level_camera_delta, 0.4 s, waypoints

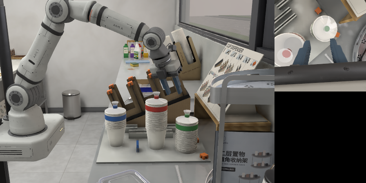R 139 312 1142, 35 92 15, 80 -22 -56, 40. Camera 573, 0 26 96, 100 1 0

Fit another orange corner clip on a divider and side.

R548587404527514504500
